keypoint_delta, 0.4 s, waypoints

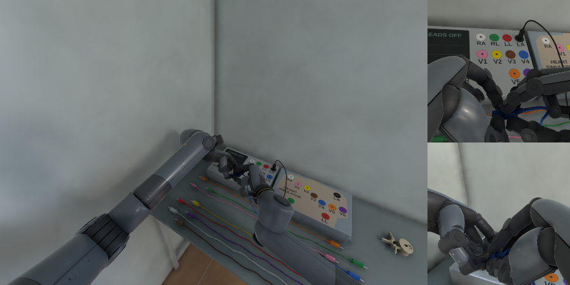R 86 497 449, -56 64 53, 43 -33 84, 3, tips 17 38 123, 24 58 125, 6 57 123, -13 40 64. L 75 517 462, 47 71 -53, -40 -37 -84, 0, tips 16 -34 108, 25 -56 110, 6 -45 64, -14 -43 57. Base. Camera 668, 0 61 80, 100 0 0

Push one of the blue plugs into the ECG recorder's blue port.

R502499499501498503497501496t504527488i499485494m500488494r500500496 L501498499498499497502502504t500503500i500498500m500500500r500500500
